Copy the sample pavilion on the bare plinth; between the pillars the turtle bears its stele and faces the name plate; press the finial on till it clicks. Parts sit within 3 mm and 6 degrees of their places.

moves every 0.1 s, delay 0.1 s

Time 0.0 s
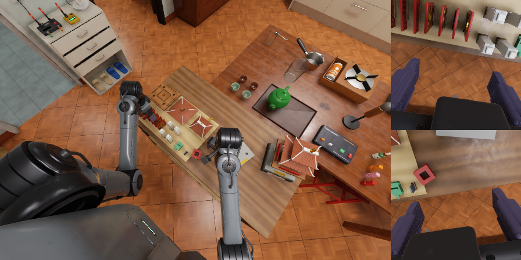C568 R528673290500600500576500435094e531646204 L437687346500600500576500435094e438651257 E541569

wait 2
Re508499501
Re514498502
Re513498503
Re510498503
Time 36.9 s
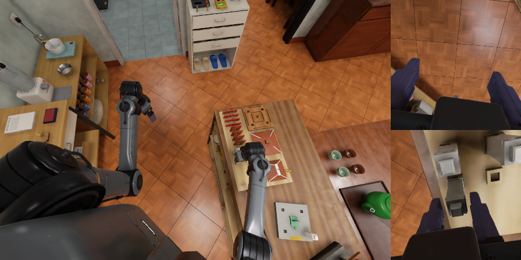C569 R562721292500600500599500517038e542642208 L434686345500600500576500435094e436651257 E541569

R500505500
hold
R500500500
hold
R500500500500500500462
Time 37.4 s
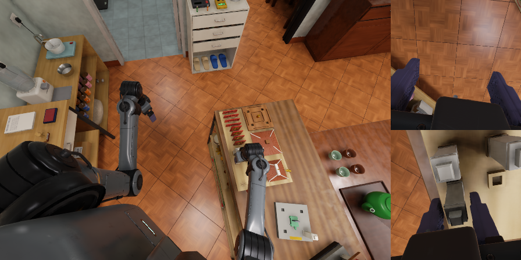C569 R562723291500600500599500516038e543642208 L434686345500600500576500435094e436651257 E541569

hold
hold
hold
hold
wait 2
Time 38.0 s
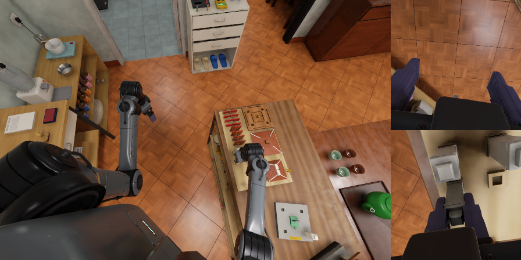C569 R562723292500600500599500516023e543642208 L434686345500600500576500435094e436651257 E541569

hold
R500490500
R501480498
R508480492500501500500
R518485485500502500500
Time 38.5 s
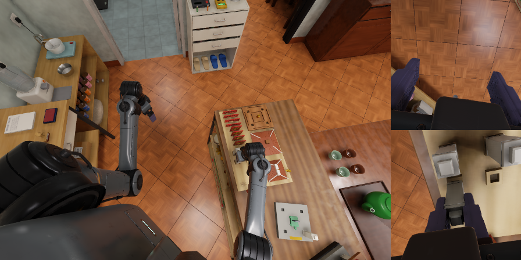C569 R564716290500600500599500516023e541644205 L434686346500600500576500435094e436651257 E541569

R529491476500502500500
R536495470500503500500
R539498467500504500500
R539498467500503500500
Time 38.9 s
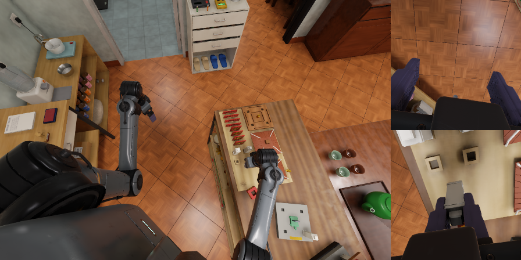C569 R579713278500600501599500511023e542646198 L434686345500600500576500435094e436651257 E541569

R539498467499503500500
R540498467499504499500
R539499467500504499500
R539499467500503500500
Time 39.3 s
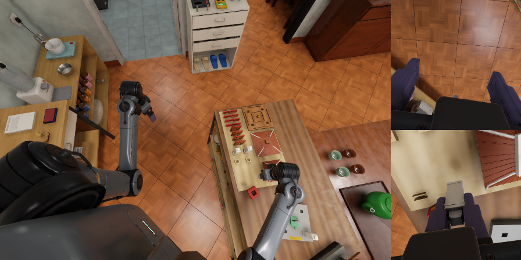C569 R594712265500600500600500507023e545647192 L434686346500600500576500435094e436651257 E541569

R539498468500503500500
R540497468500503500500
R540498467500503500500
R539499467500503500500
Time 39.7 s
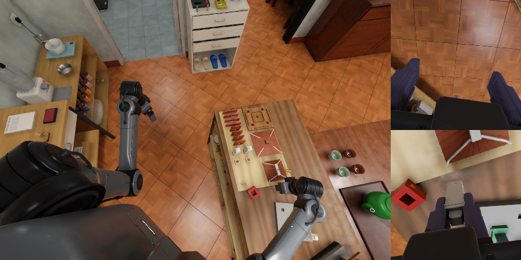C569 R612712250500600500600500502023e550646189 L434686345500600500576500435094e436651257 E541569

R539498467499504500500
R539498467499504499500
R539499467500503499500
R538501468500503500500
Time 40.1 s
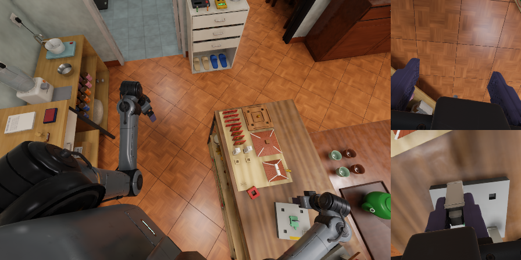C569 R629711236500600500600500497023e559643186 L434686346500600500576500435094e436651257 E541569

R532505474500503500500
R524510481500502499500
R512514489
R504513496500501500500
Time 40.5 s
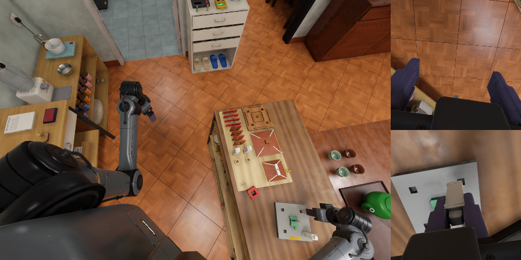C569 R642715225500600500600500493023e568640183 L434686345500600500576500435094e436651257 E541569

R501508499
hold
hold
hold
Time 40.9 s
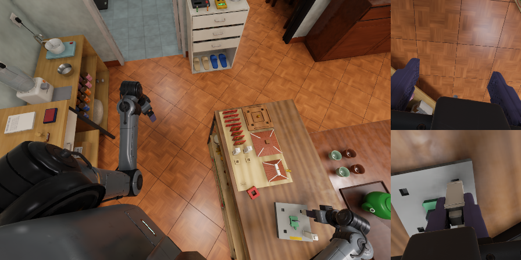C569 R643717224500600500600500492023e569639183 L434686345500600500576500435094e436651257 E541569

R499503501
R500506500
R500506500
R500505500
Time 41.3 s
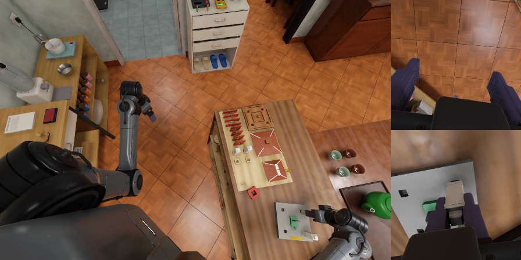C569 R643719225500600500600500492023e569639183 L434686345500600500576500435094e436651257 E541569

R500504500
R500504500
R500505500
R500504500
